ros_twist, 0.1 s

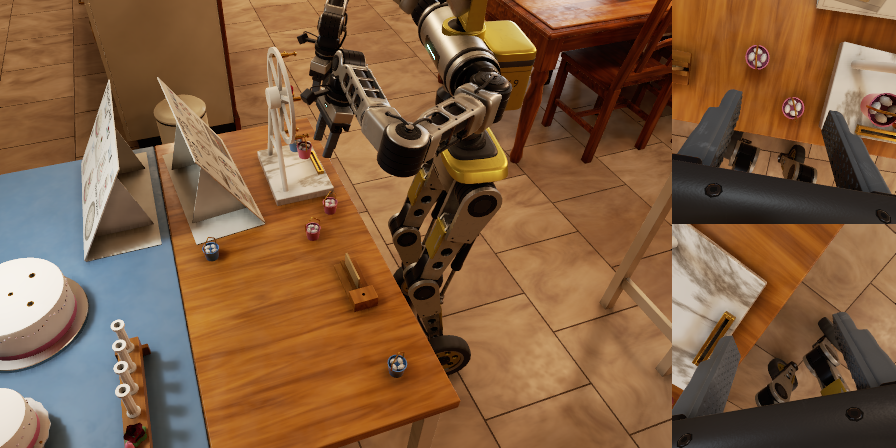R 361 -222 196, 14 -8 -99, -49 -87 0, 72. L 398 137 268, 29 5 -96, 18 -98 1, 62. Base. Camera 527 1218 1069, -11 -70 -70, -99 14 1

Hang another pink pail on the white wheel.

right_twist: {linear: {x: -0.049, y: 0.177, z: -0.136}, angular: {x: -0.09, y: -0.18, z: -0.24}}
right_gripper: {position: 0.072}
left_twist: {linear: {x: 0.092, y: 0.214, z: 0.048}, angular: {x: -0.09, y: 0.48, z: 0.02}}
left_gripper: {position: 0.062}
cmd_vel: {linear: {x: 0.000, y: 0.000}, angular: {z: 0.00}}
